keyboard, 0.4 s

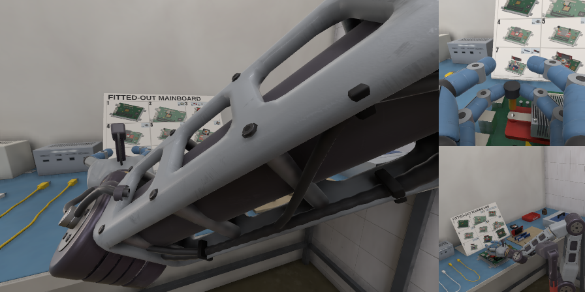R -209 111 359, -48 -1 88, 88 0 48, 34, tips 19 -25 147, 18 25 146, -18 16 146, -18 -16 146. Base. Head -19 12. Camera 214, 0 22 98, 100 0 0

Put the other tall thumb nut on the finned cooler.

> f10 x1
